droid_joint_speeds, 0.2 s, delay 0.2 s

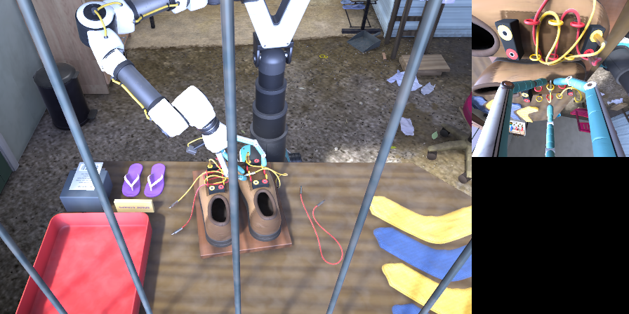R joints 93 65 -113 102 -71 51 52, 487 -181 912, 6 45 -89, -91 40 14, 47, tips 0 -15 200, 13 7 199, -52 30 200. Torso joints 398. Base. Camera 1298 -304 1835, -69 8 -72, 14 99 -2

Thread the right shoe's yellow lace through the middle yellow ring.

[0.00, 0.00, 0.00, 0.00, 0.00, 0.00, 0.00, 0.73, 0.000, 0.000, 0.000, 0.000, 0.000, 0.000, 0.000, 0.000, 0.000, 0.000, 0.000, 0.000, 0.00]
